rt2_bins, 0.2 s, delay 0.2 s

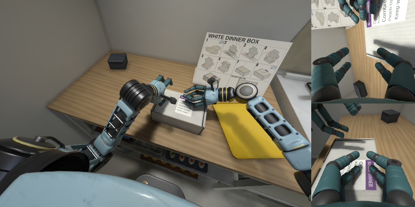R 518 -3 960, 3 90 -43, 100 -3 0, 13, tips 18 -15 131, 19 15 131, -19 22 132, -19 -15 131. L 479 104 1005, 78 -17 -60, -59 12 -80, 57, tips 19 36 131, 19 -37 131, -19 -36 131, -19 36 131. Base. Head 19 52. Camera 126 24 1372, 58 20 -79, 32 -95 0

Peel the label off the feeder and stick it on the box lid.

0 113 129 121 128 128 128 224 128 128 128 128 128 128 128 127 128 128 128 128 134 135 129 128 125 127 127 128 128 128 128 128 128 128 128 128 128 128 128 128 128 128 128 128
